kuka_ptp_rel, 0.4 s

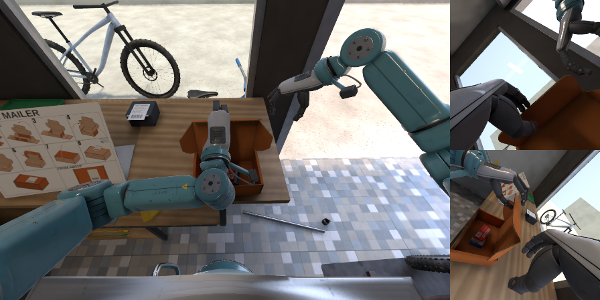R joints 68 39 -47 89 84 -80 -27, 537 -181 256, 0 0 -100, 42 91 0, 57, tips 15 11 125, 21 83 125, 4 83 126. L joints 49 15 -81 117 -49 -93 75, 495 12 268, 85 4 -53, -53 -3 -85, 31, tips 15 -24 124, 21 -70 125, 5 -70 125. Torso joints 347. Base. Head 0 52. Camera 130 0 596, 62 0 -79, 0 -100 0

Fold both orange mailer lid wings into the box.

R: PTP_REL {A1 0.00, A2 -0.02, A3 -0.01, A4 -0.05, A5 0.00, A6 0.00, A7 -0.03}
L: PTP_REL {A1 0.91, A2 -0.39, A3 1.55, A4 5.56, A5 4.00, A6 -2.54, A7 -6.76}
L: GRIP(38.4)
L: SET_thumb({thumb_x -0.1, thumb_y 5.3, thumb_z 0.0})
L: SET_index({index_x 0.0, index_y -4.9, index_z 0.0})
L: SET_middle({middle_x 0.0, middle_y -5.9, middle_z 0.0})
